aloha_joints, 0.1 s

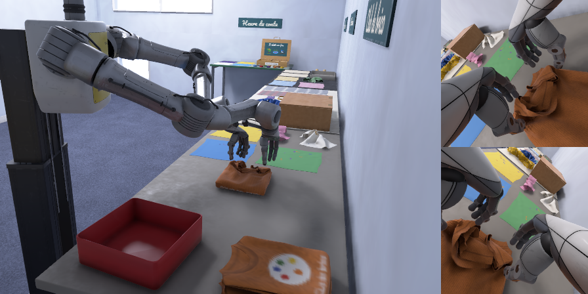R joints 63 11 -59 59 68 -55 -17, 724 93 77, -2 -6 -100, 37 93 -6, 45, tips 14 20 134, 25 81 136, 6 81 135, -11 81 131. L joints 70 40 -98 109 42 -87 136, 613 137 76, -5 -4 -100, -76 -65 7, 45, tips 14 -20 134, 25 -82 135, 7 -81 135, -11 -82 131. Torso joints 781. Base. Camera 458 -1225 586, 6 94 -33, 100 -5 3
[1.224, 0.702, -1.717, 1.900, 0.738, -1.519, 2.375, 0.43, 0.014, -0.020, 0.134, 0.025, -0.082, 0.135, 0.007, -0.081, 0.135, -0.011, -0.082, 0.131, 1.096, 0.191, -1.036, 1.036, 1.181, -0.957, -0.291, 0.43, 0.014, 0.020, 0.134, 0.025, 0.081, 0.136, 0.006, 0.081, 0.135, -0.011, 0.081, 0.131, 0.781, 0.000, 0.000, 0.000]

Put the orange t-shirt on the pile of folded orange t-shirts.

[1.233, 0.692, -1.713, 1.915, 0.741, -1.567, 2.411, 0.44, 0.013, -0.020, 0.134, 0.025, -0.081, 0.135, 0.007, -0.081, 0.135, -0.011, -0.082, 0.131, 1.093, 0.222, -1.043, 1.087, 1.201, -0.939, -0.283, 0.44, 0.013, 0.019, 0.134, 0.025, 0.082, 0.135, 0.006, 0.081, 0.135, -0.011, 0.082, 0.132, 0.781, 0.000, 0.000, 0.000]
